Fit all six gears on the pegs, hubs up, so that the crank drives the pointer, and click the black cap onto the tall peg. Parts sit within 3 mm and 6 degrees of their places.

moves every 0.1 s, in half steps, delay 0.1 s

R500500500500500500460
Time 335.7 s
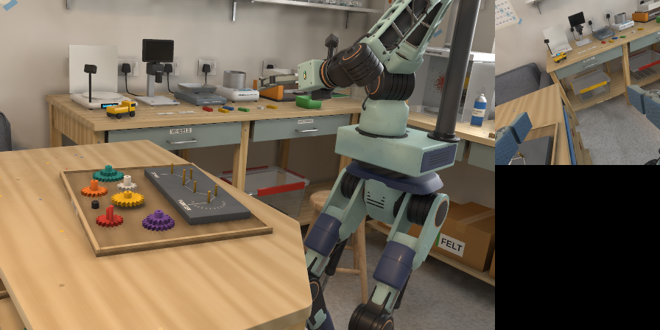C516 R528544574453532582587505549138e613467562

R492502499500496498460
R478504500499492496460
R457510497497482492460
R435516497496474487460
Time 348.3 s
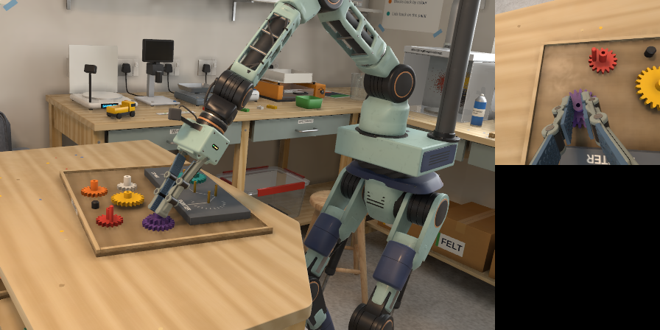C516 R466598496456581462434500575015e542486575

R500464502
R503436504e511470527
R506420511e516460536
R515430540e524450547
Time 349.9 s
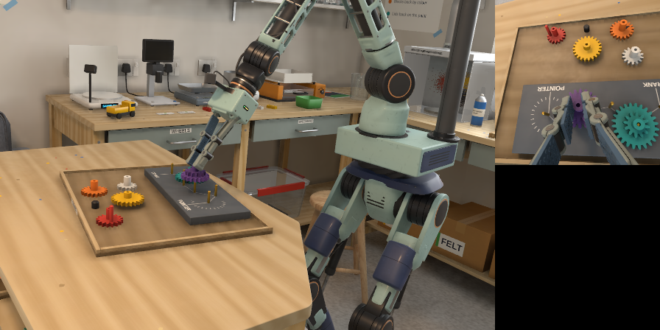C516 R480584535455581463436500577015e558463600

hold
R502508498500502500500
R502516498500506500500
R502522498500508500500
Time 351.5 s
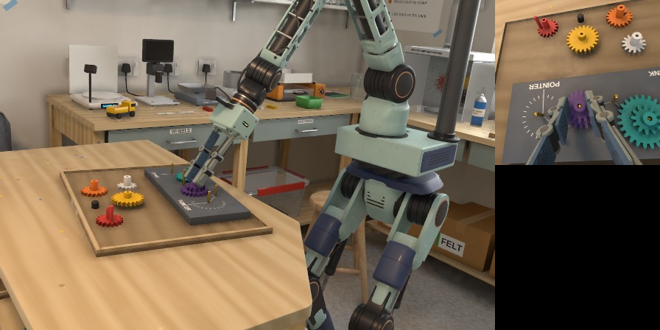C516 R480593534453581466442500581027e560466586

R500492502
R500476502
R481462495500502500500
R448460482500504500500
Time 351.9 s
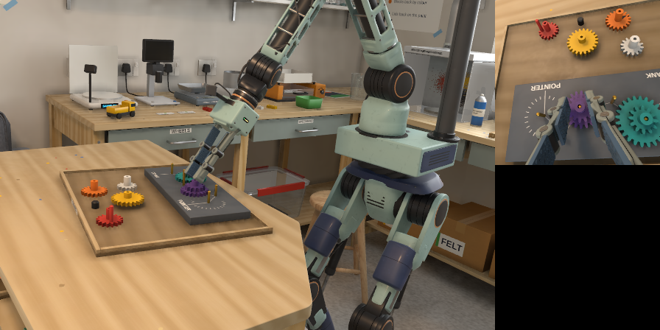C516 R480589534453581466442500581027e560465588

R420472471500506500505
R407490465500506500500
R409504465498506502500
R422512472498506502500
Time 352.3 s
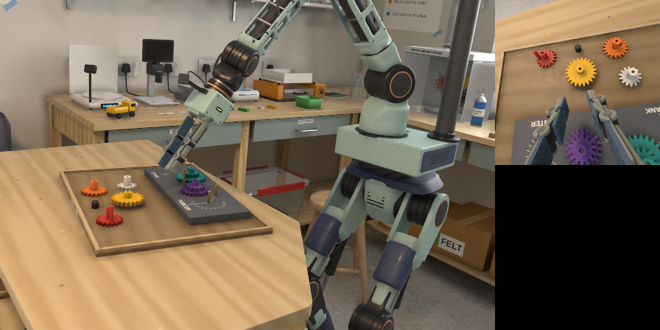C516 R460585527451582469446500584032e547472593

R444514479
R465512486
R481510493498502502500
hold
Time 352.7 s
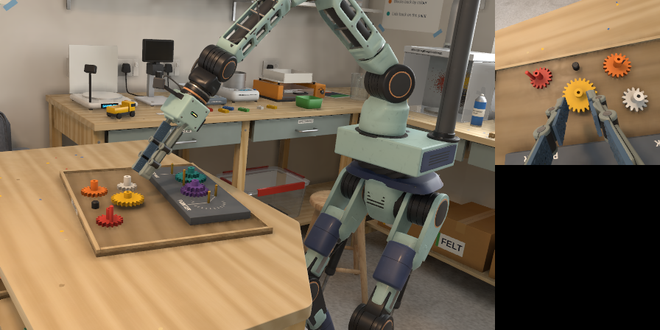C516 R451588523450581470448500585032e541479591

R500500498
hold
hold
R491514495
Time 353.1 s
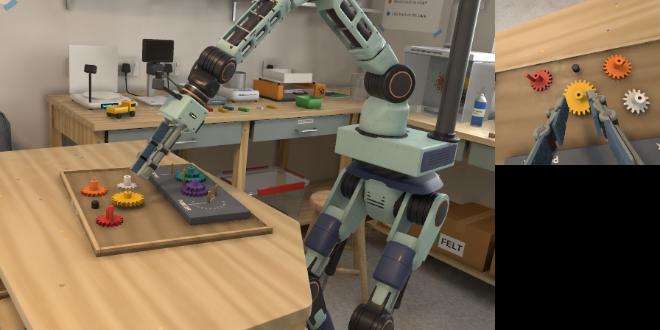C516 R451588523450581469448500585032e541479590

R482530491
R477540486
R477540486
R482530489500500500500
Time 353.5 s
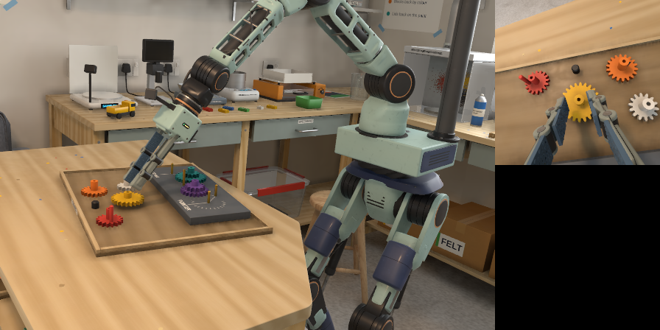C516 R447594521450581469448500585032e538484588

R487520494
R493508497
hold
hold
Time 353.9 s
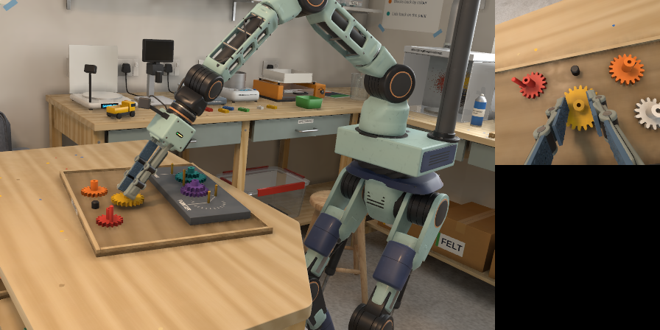C516 R445598520450581469448500585032e535489586

R500500500500500500468
hold
hold
hold
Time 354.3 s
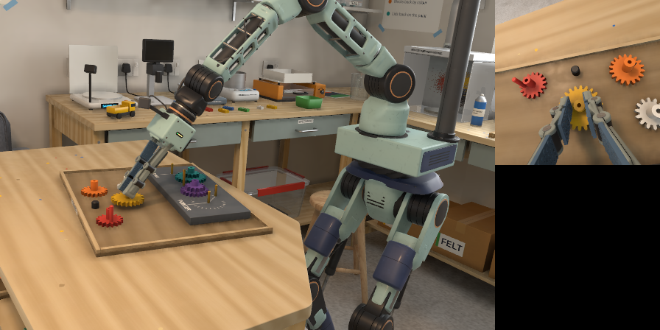C516 R445598520450581469448500585016e535489586

hold
hold
hold
hold
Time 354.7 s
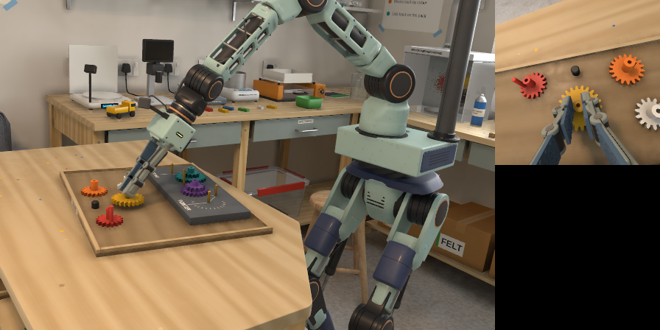C516 R445598520450581469448500585015e535489586

R500486500
R500468502
R502442502
R507426507
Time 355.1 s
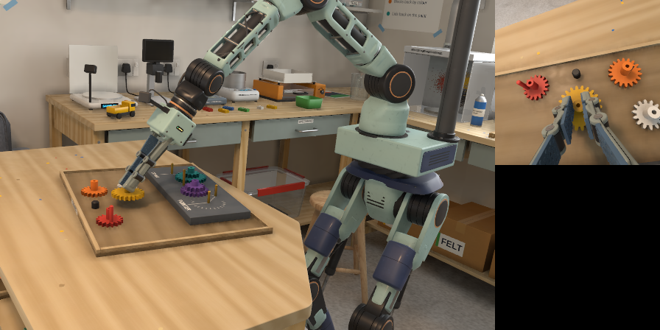C516 R445593520450581469448500585015e536487588

R526428524500498500500
R548446543500496500500
R562472557500496498500
R569494563502496498500
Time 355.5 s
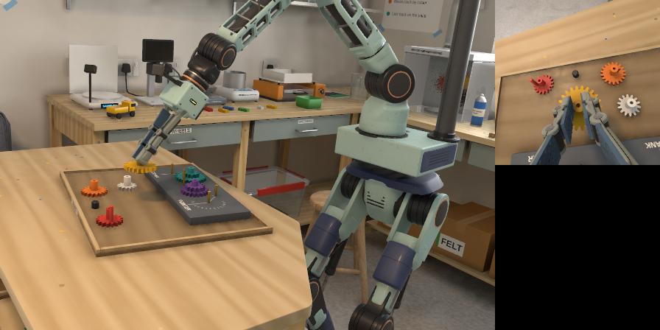C516 R452580526450580468447500585015e542476595

R569502563502494498500
R567502562
R556504554502496498500
R546508543
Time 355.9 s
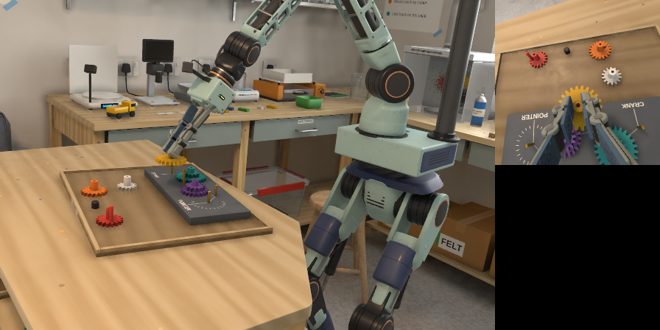C516 R468579541451581467444500583015e555464605

R529512526
R516512513
R507508505
hold
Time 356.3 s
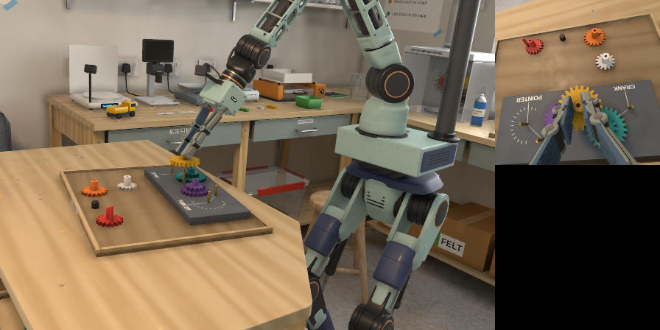C516 R473581545452581467443500582015e557462606

hold
R498506502500496500500
R498512502498492500500
R498518502498490500500
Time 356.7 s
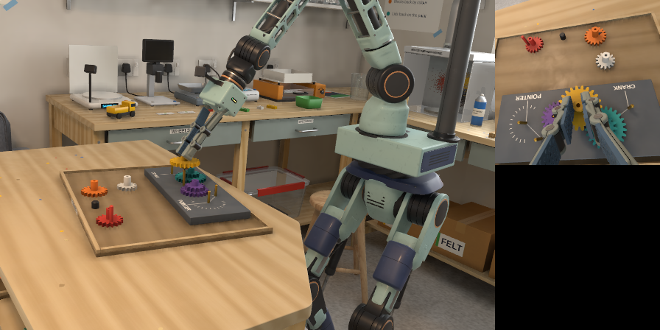C516 R472582545453581465441500581015e555463608

R500522500500490500500
R500530500500490500500
R500532500500490500500
R500530502500494500500
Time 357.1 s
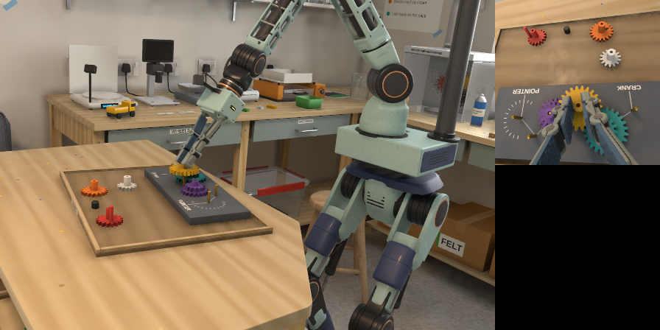C516 R472587545455581462436500576015e552465610

R500524500
R500518500
R500514500
hold
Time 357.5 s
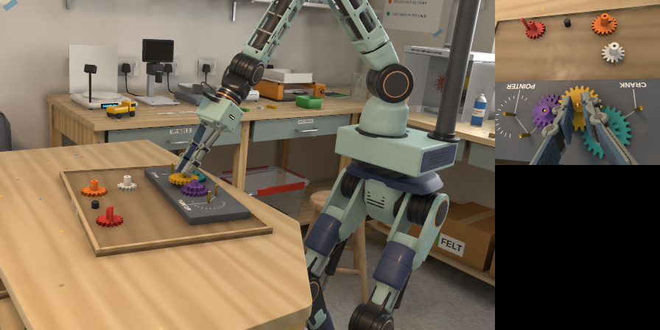C516 R472592545456581461434500575015e549468608

hold
hold
R500502500500498500512
hold
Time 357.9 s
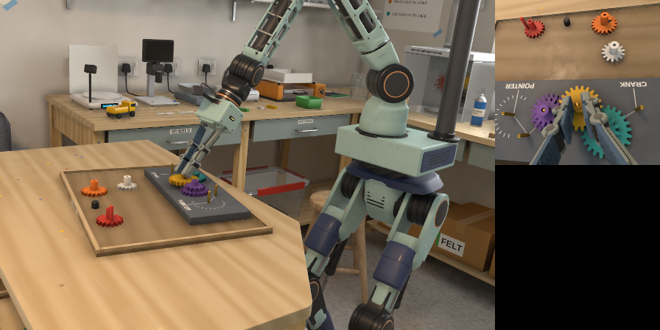C516 R472593546456581461434500575015e549468607

hold
hold
R500490500
R500474500
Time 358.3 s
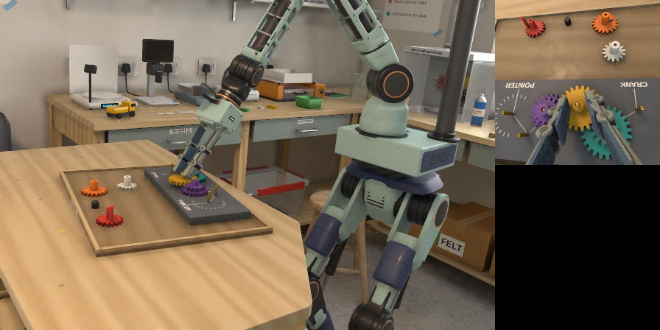C516 R472593545456581461433500575027e548468607

R491462485500502500500
R476458455500504500500e495504505
R463468425500504500515
R455484412500506500500
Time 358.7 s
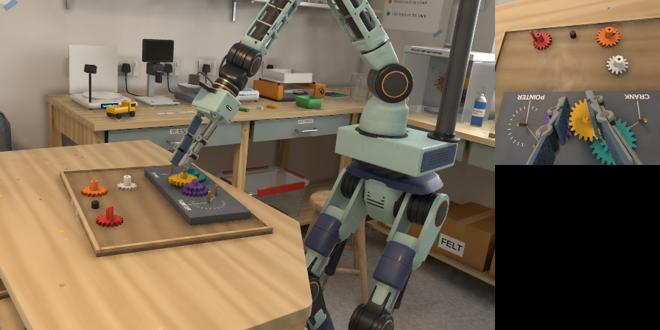C516 R468584537456581462435500576029e547469609

R456498404498508500500
R453500402498508502500
R451500403499506504500
R452502405498506502500
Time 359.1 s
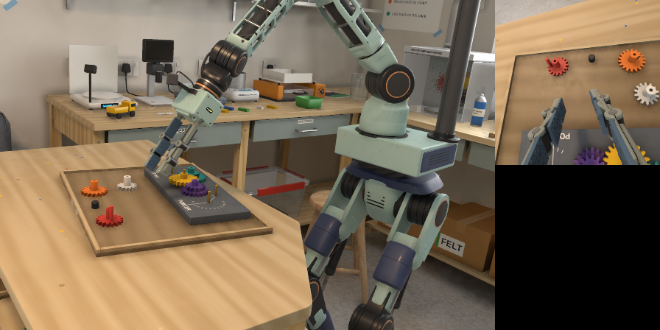C516 R459584518454581464439500579042e542476599

R457508412498506502500
R463514425498506502500
R475514445
R482512465498502502500
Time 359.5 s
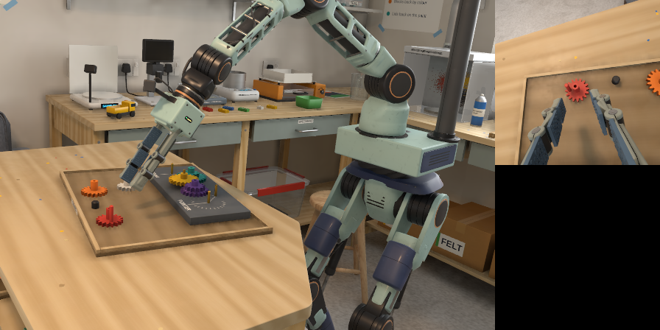C516 R450586501452581466442501582042e535488586

R491508481
hold
R498500500
R498500502500500502500
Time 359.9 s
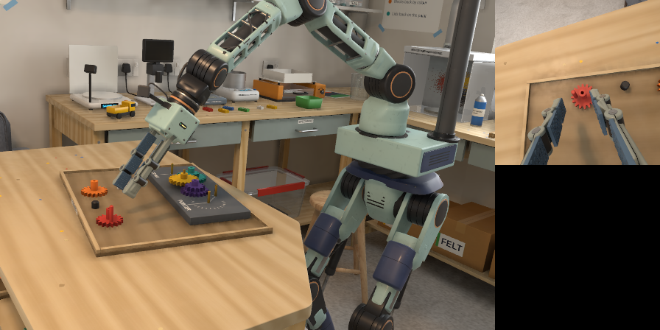C516 R449588497451580466443500582042e534493582

R500500500
hold
R498504498
R491514495
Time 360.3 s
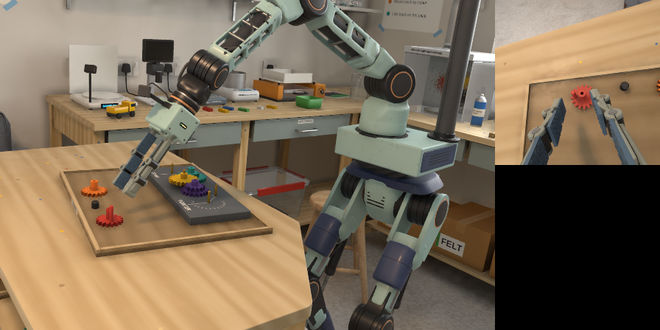C516 R449588497451580466443500582042e534493582

R486522490
R482530487
R482532487
R482530489498502500500
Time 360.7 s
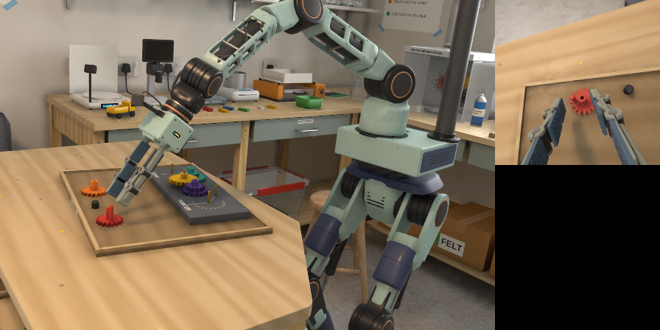C516 R446593495451580466443500582042e532498580

R486522490
R491514493
R495508497
hold
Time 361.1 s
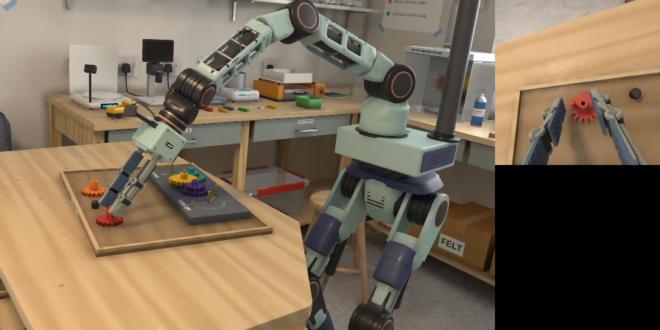C516 R443598493451580466443500582042e530504577

hold
hold
R498500500500500500460
R498500500500500500460
R500500500500500500461
